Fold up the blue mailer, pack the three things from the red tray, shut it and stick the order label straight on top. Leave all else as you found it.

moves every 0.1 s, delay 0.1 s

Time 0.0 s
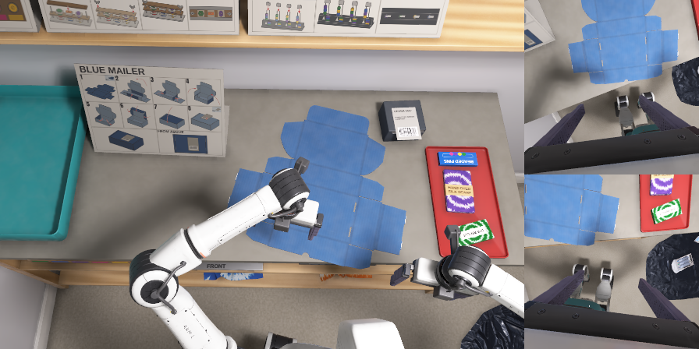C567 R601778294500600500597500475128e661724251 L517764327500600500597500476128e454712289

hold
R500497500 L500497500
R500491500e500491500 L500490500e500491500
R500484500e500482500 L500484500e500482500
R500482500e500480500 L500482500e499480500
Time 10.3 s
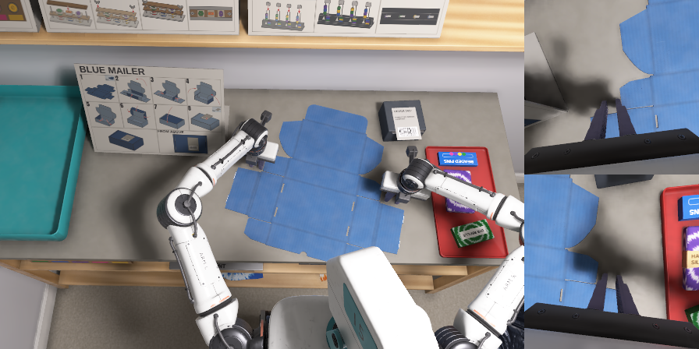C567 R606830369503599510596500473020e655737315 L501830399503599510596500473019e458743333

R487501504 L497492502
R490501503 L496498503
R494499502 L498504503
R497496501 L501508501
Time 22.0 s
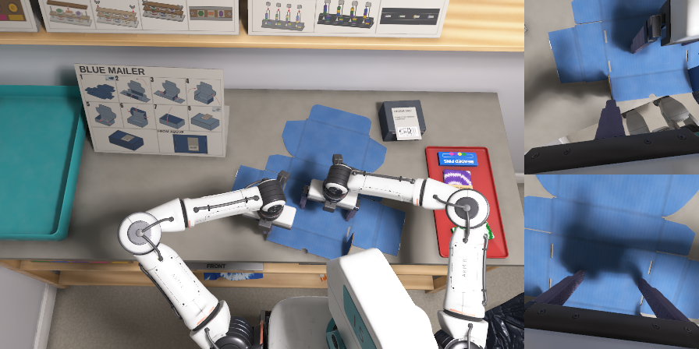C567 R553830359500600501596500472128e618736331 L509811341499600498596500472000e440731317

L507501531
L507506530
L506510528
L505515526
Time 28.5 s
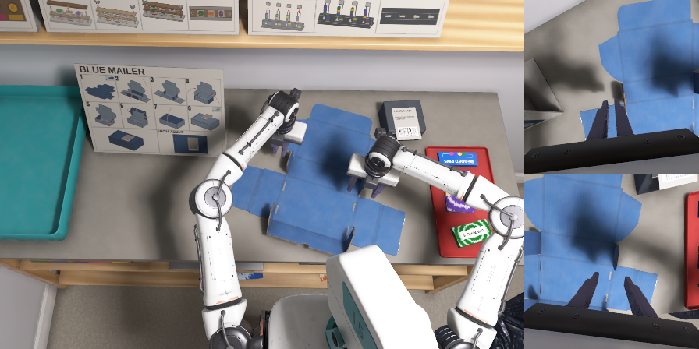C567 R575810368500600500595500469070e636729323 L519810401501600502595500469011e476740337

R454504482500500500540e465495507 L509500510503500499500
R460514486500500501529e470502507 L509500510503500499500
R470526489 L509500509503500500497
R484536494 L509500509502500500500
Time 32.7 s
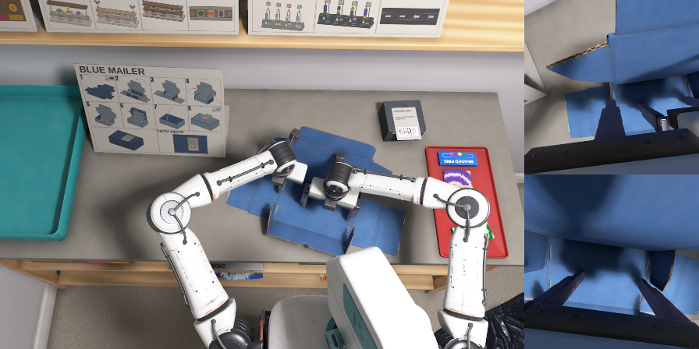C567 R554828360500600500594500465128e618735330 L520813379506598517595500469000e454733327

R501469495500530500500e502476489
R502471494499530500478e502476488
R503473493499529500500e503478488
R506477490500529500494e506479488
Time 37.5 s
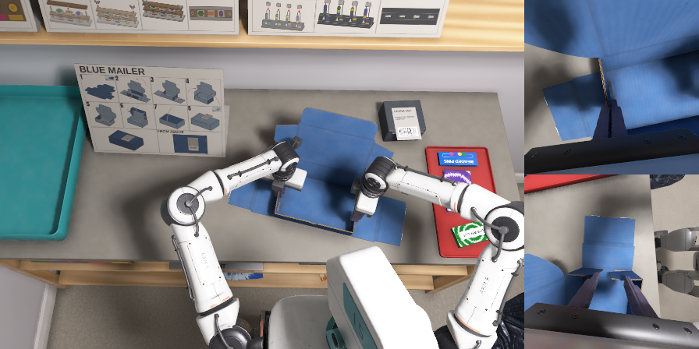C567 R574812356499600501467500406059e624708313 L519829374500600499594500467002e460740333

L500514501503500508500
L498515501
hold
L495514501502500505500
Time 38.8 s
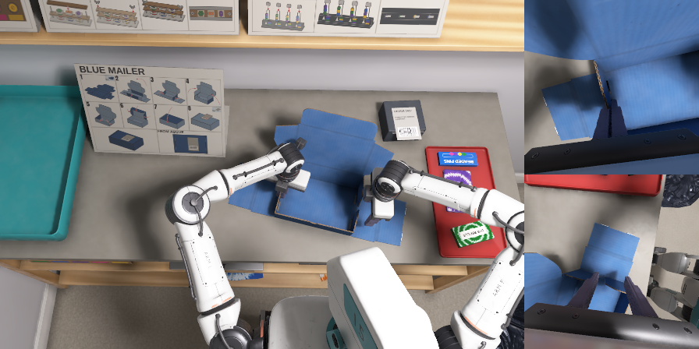C567 R583810352500600500497500400060e637711311 L520830374497600500594503467003e463740334

R529504494499470500486e539528495
R527507494500470499500e533524493
R526509495500470499470e526517491
R524512495500470499500e522514490
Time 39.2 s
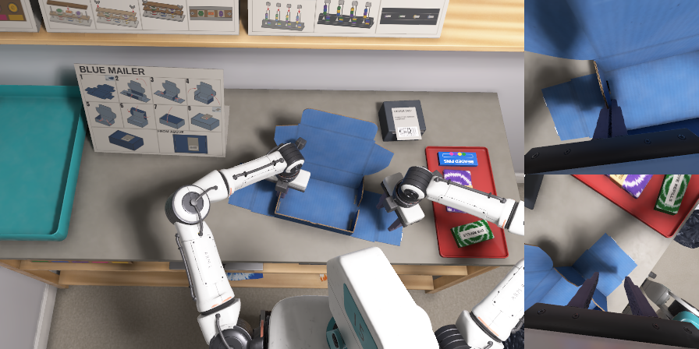C567 R595811348499600500542501409060e655722307 L520830374497600500594503467003e463740334

R524515494499470500475e521515489
R524517493499470500500
R524517493500470499487
R522519494500472499500
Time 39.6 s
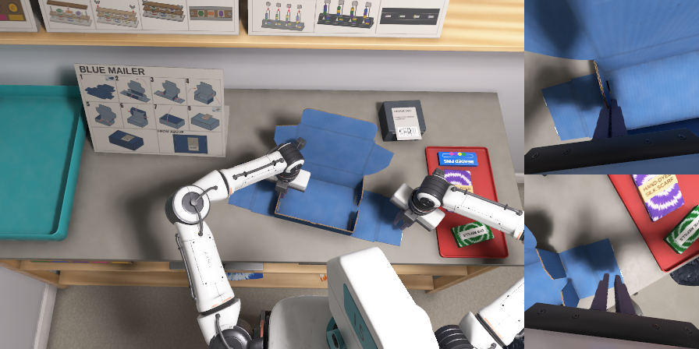C567 R607817344499600500581501441003e666731300 L520830374497600500594503467003e463740334

R518521496499476500500e516525493
R511524498499485500500e511524498
R505525500e505518502
R501517501
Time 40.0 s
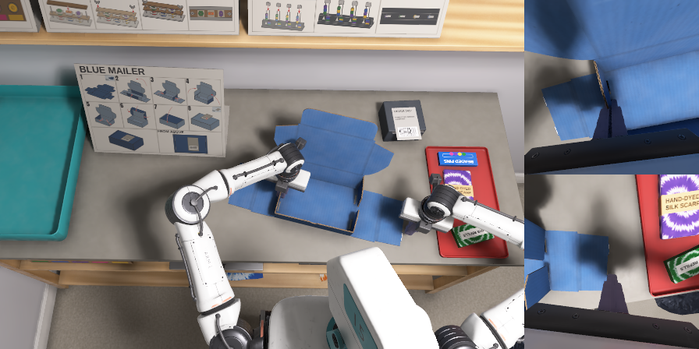C567 R614827342500600500595500467000e671740299 L520830374497600500594503467003e463740334

hold
hold
hold
hold
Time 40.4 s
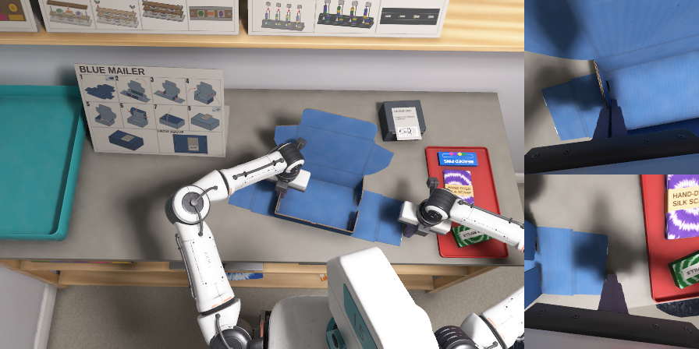C567 R614829342500600500594500467000e671741299 L520830374497600500594503467003e463740334

hold
R499501502
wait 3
R501486501
R501472501500502500532
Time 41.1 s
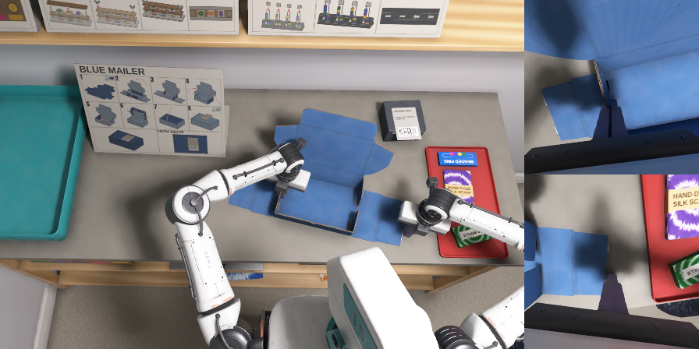C567 R614829342500600500594500467000e671741299 L520830374497600500594503467003e463740334

R493469505500513500500
R484472509499525500540e486481509
R479474511499531499540
R477476512500531499540
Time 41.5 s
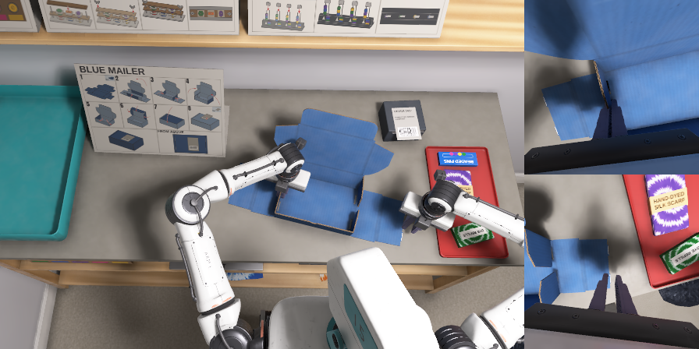C567 R611817344500600500586500450028e669735299 L520830374497600500594503467003e463740334

R475480512500531500540
R473485513500531501528
R471490514500531500500e474484515
R470494514500532500500e470484516
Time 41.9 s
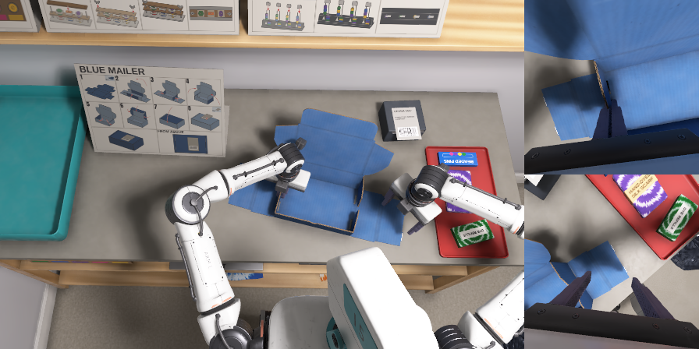C567 R600807349500600500554500416095e660728306 L520830374497600500594503467003e463740334

R465497516500534500500e467488518
R461499518500535501500e463490519
R461501517500535500500e462491517
R467504515501533500500e466494513
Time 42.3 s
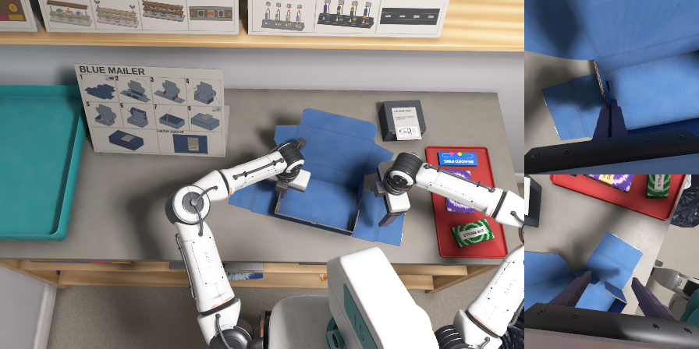C567 R583805357500600499499499400095e641721317 L520830374497600500594503467003e463740334

R480511510501520501500
R494516504 L495513501502499504500
R500517502 L497507502501496501500
R500513501500500500494 L498501502500492498523
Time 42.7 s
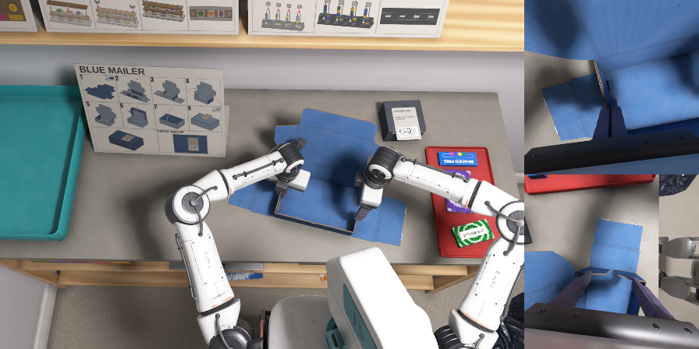C567 R577809360500600500475500403095e636722319 L520830374497600500594503467002e463740334

R500508500 L498500502500493498500
R501507499500500500485 L499499501
R501507498
R501507497498499500482
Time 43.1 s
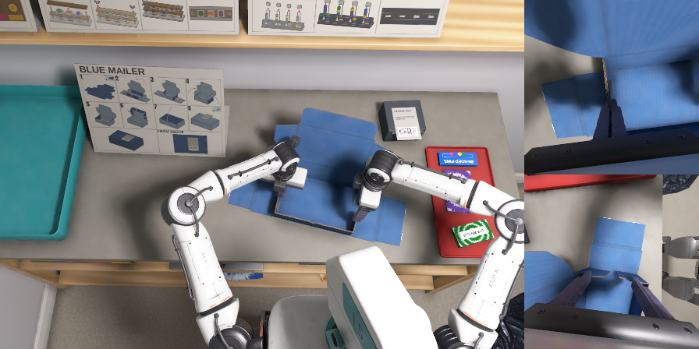C567 R576812360500600501474501403080e636723320 L520829374500600500597500475021e461740333

R500507497
R500507497499500500491
R500509497
R501509498
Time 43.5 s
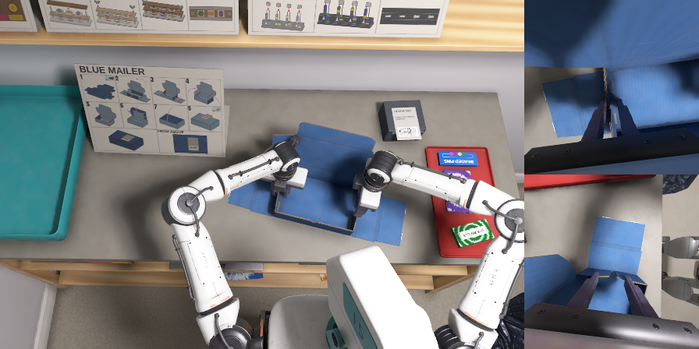C567 R576813360500600500475500403060e636723320 L520829374500600500597500475025e461740333

R501511498
R501512498 L501501501500500500474
hold
hold
hold
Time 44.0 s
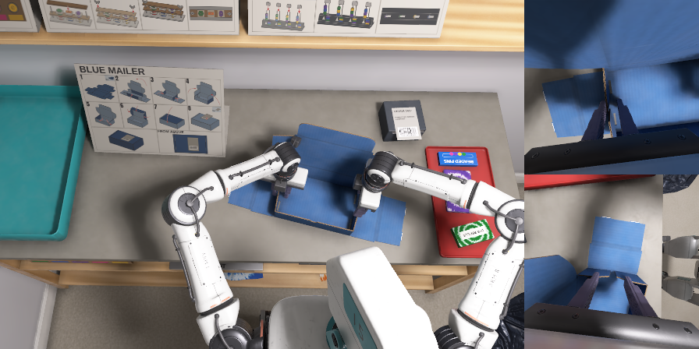C567 R576813360499600501474500403059e636723320 L520829374500600500597500475025e461740333

R501512498
hold
L500502500
L500508501501500504500
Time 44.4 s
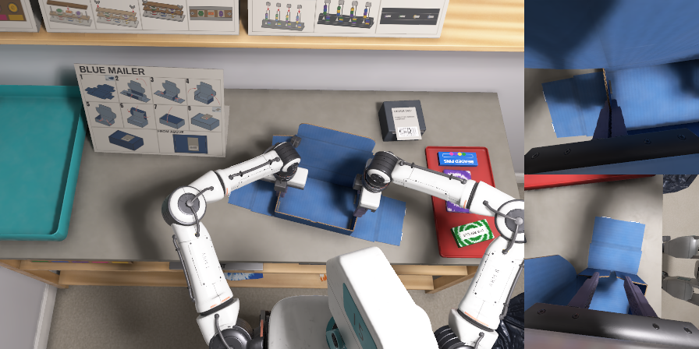C567 R576813360499600501474500403059e636723320 L520829374500600500597500475002e461740333

L500514501501500508500
L498516501501500508500
hold
hold
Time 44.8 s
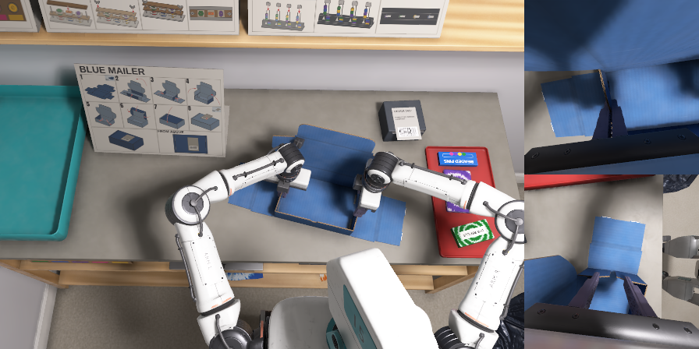C567 R576813360499600501474501403058e636723320 L521830374498600501597502475003e463740334

hold
R500504497
R503496497499497499500
R514493495499485499500
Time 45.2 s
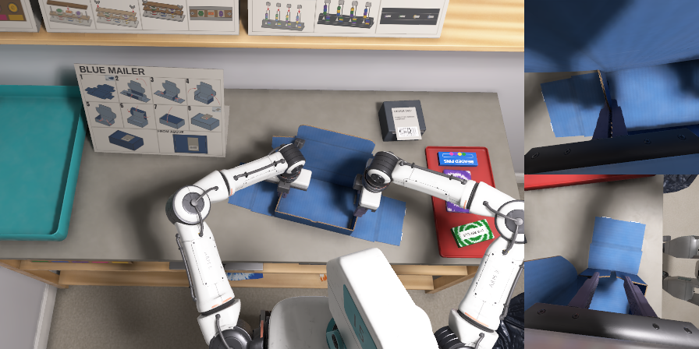C567 R576813360500600501474500403059e636724320 L521830374497600501597503475003e463740334

R528492497500472500500e526500488
R534496497500466500500e531503486
R534498497500465500495e531507486
R533501497499466500500e530511486
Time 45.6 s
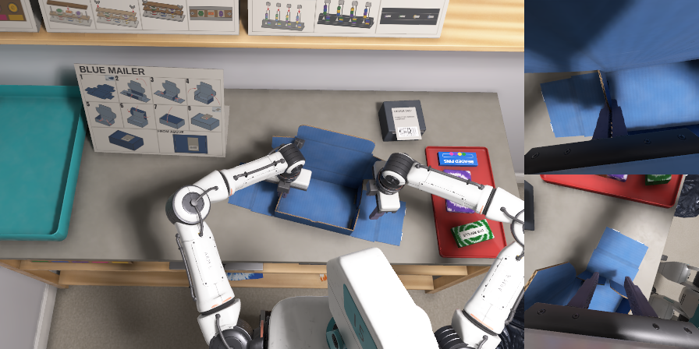C567 R586810357500600501509501400060e646724315 L521830374498600501597503475003e463740334

R533506496499466500477e528512487 Le512499503
R531511496499466499500
R529514495499465499481
R528517495499465499500
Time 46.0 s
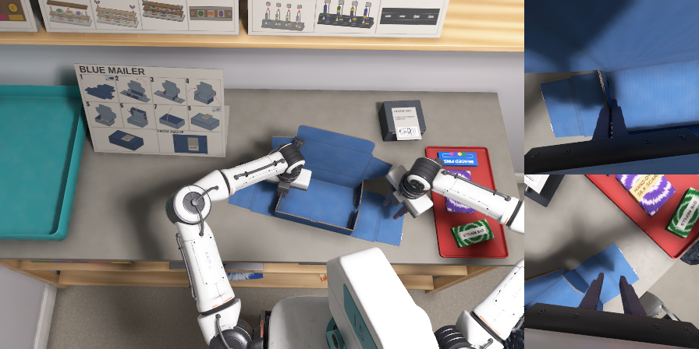C567 R600812354500600500557501418037e658729309 L521830374498600501597502475003e463739334

R528519495500466500482
R527521495500466500500e519513485
R524523496500468500500
R515526499500480499500
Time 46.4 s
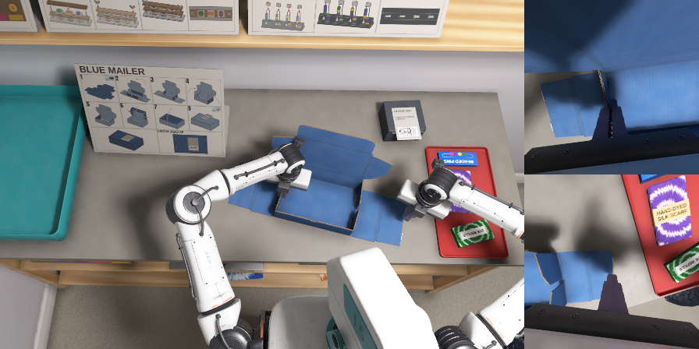C567 R612819351499600500591501458000e667736302 L521830374498600501597503475003e463739334

R507529500
R502519501
hold
R500501501
